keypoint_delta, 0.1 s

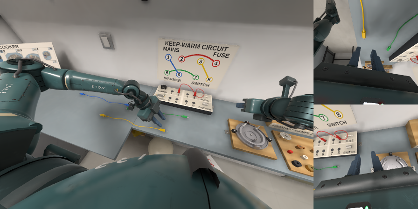R 370 328 297, 13 70 71, 98 0 -19, 30. L 21 423 285, 56 82 -14, 45 -16 88, 30. Base. Head 18 47. Camera 1408, 0 73 68, 100 0 0

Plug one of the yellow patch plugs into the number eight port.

R556494481494507491495507494 L495521502508493494521482488 E499499
